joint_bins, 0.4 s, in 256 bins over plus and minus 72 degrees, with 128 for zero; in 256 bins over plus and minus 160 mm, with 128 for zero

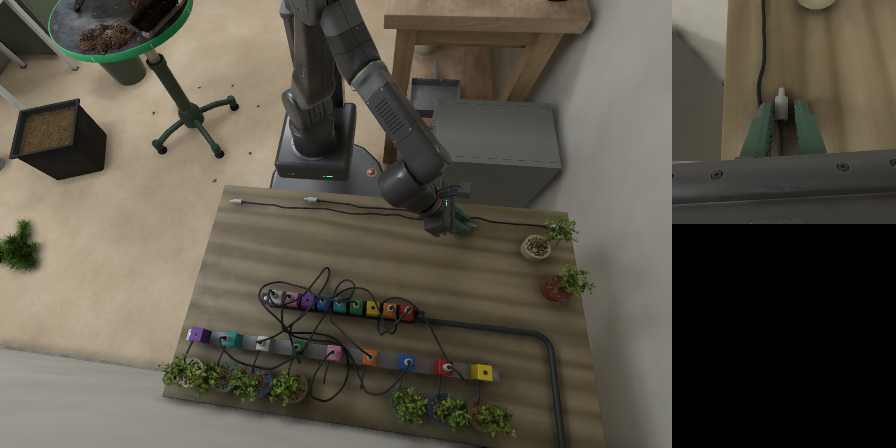R joints -41 27 81 46 48 107, 441 429 16, 1 71 -70, 100 -1 0, 20. Torso joints 254. Base. Camera 784 221 740, -40 -11 -91, -11 99 -7

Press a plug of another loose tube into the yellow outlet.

128 128 128 128 128 128 0 128 128 128 128
